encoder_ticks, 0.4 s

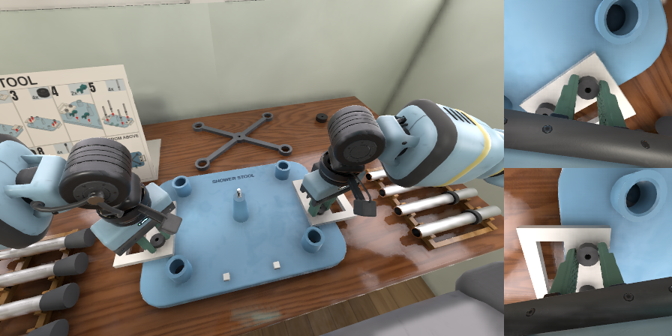R joints 111 54 -77 126 83 -95 58, 433 -228 49, 0 0 -100, -20 98 0, 27. L joints 126 37 -95 119 -92 86 -58, 444 132 47, -1 0 -100, -64 76 1, 25. Torso joints 249. Base. Camera 238 -19 448, 65 -16 -74, -24 -97 0
3308,2668,1170,3479,2990,965,2710,27,3480,2474,969,3402,998,3024,1387,25,249,0,0,2048

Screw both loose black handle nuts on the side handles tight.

3287,2664,1189,3483,2975,950,3341,0,3487,2476,959,3403,997,3013,754,0,250,0,0,2048
